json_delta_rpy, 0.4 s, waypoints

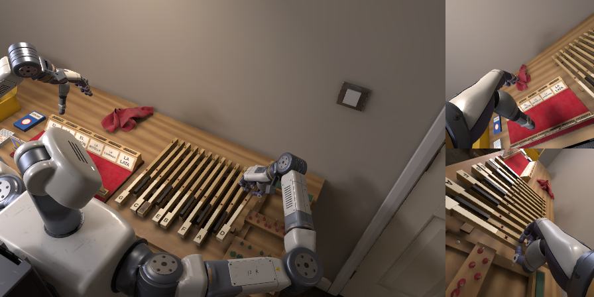R 566 -247 72, 0 2 -100, 7 100 2, 2, tips 18 34 106, 18 57 108, 7 44 69, -10 41 61, -21 40 56. L 420 343 330, 0 0 -100, -100 0 0, 96, tips 15 12 123, 21 -106 124, 4 -106 125, -13 -107 122, -28 -104 102. Base. Camera -186 -459 1031, 65 29 -70, 46 -89 6

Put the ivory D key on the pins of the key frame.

{"right": {"position": {"x": -0.3, "y": -0.1, "z": 7.5}, "rotation": {"roll": -0.1, "pitch": 0.2, "yaw": 0.0}, "grip": 0.00, "thumb": {"thumb_x": 0.1, "thumb_y": 1.9, "thumb_z": -1.1}, "index": {"index_x": 0.2, "index_y": -2.9, "index_z": -1.3}, "middle": {"middle_x": -0.1, "middle_y": 0.0, "middle_z": 0.4}, "ring": {"ring_x": -0.1, "ring_y": -0.3, "ring_z": 0.4}, "little": {"little_x": 0.3, "little_y": 0.0, "little_z": -0.1}}, "left": {"position": {"x": 0.0, "y": 0.0, "z": -0.1}}, "base": {"forward": 0.0, "left": 0.2, "turn_left": 0.0}}
